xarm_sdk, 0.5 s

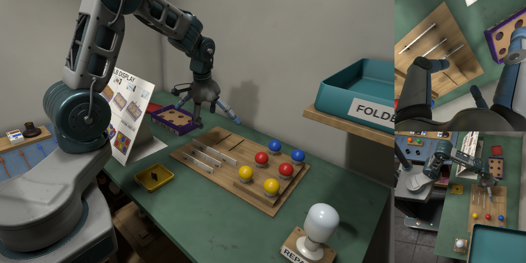R 626 83 135, 23 4 -97, 94 25 23, 74, tips 0 -45 158, 124 0 138, 0 48 158, -124 0 138. Base. Camera 40 -422 533, 63 59 -51, 70 -72 3
arm.set_servo_cartesian([625.9, 83.3, 135.5, 166.7, 1.1, 104.5])
arm.set_gripper_position(393)
arm.move_thumb(0.0, -44.9, 158.0)
arm.move_index(124.1, 0.0, 137.7)
arm.move_middle(0.0, 48.2, 157.9)
arm.move_ring(-124.0, 0.0, 138.0)
base.move(0.0, 0.0, 0.0)

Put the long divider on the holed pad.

arm.set_servo_cartesian([606.5, 24.0, 82.0, 178.8, -0.1, 93.7])
arm.set_gripper_position(150)
arm.move_thumb(0.0, -22.4, 157.1)
arm.move_index(123.4, 0.0, 138.5)
arm.move_middle(0.0, 23.8, 156.9)
arm.move_ring(-123.8, 0.0, 138.1)
base.move(0.1, 0.0, 0.0)
